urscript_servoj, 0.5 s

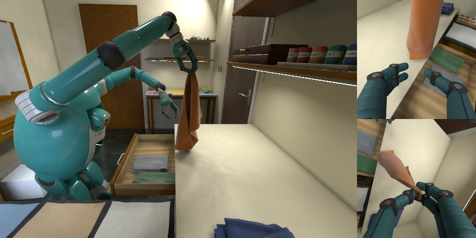R joints 136 32 -72 45 92 -93 20, 631 -12 1283, 48 9 -87, 79 40 47, 0, tips 0 -3 145, 12 7 147, -12 -1 144. L joints 102 86 -95 109 126 -29 54, 537 184 984, 37 -63 -68, -87 -50 0, 32, tips 0 25 145, 12 -24 146, -12 -25 146. Torso joints 452. Base. Camera 539 -816 1347, 3 93 -36, 100 -3 1
servoj([2.3663, 0.5508, -1.2595, 0.7854, 1.5982, -1.6170, 0.3502]) # right
rq_move(255) # right
set_thumb([0.000, -0.003, 0.145]) # right
set_index([0.012, 0.007, 0.147]) # right
set_middle([-0.012, -0.001, 0.144]) # right
servoj([1.7774, 1.4967, -1.6513, 1.9035, 2.1965, -0.4992, 0.9401]) # left
rq_move(190) # left
set_thumb([0.000, 0.025, 0.145]) # left
set_index([0.012, -0.024, 0.146]) # left
set_middle([-0.012, -0.025, 0.146]) # left
set_torso([0.452])
set_base([0.000, 0.000, 0.0000])

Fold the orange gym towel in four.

servoj([2.3880, 0.5174, -1.2457, 0.6858, 1.6218, -1.6974, 0.0969]) # right
set_thumb([0.000, 0.023, 0.127]) # right
set_index([0.012, -0.018, 0.134]) # right
set_middle([-0.012, -0.016, 0.135]) # right
set_thumb([0.000, 0.026, 0.145]) # left
set_middle([-0.012, -0.024, 0.146]) # left
